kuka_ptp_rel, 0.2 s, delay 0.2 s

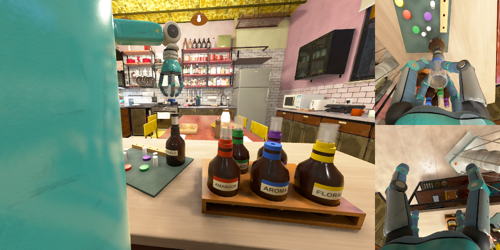R joints 81 87 -49 133 116 -99 -21, 306 -297 304, 0 0 -100, 0 100 0, 126, tips 0 -73 123, 72 0 123, 0 72 123, -72 0 123. L joints 84 111 -72 98 -73 97 82, 343 573 317, 1 4 -100, 26 97 5, 24, tips 0 18 121, 18 0 121, 0 -19 122, -19 0 122. Torso joints 447. Base. Head 59 12. Camera 124 80 295, 51 84 -20, 86 -52 0

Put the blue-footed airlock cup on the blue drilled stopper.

R: PTP_REL {A1 -0.06, A2 0.00, A3 -0.03, A4 -0.06, A5 -0.05, A6 0.01, A7 -0.09}
L: PTP_REL {A1 8.59, A2 -4.88, A3 -8.07, A4 3.09, A5 0.50, A6 -1.89, A7 7.85}
L: GRIP(9.0)
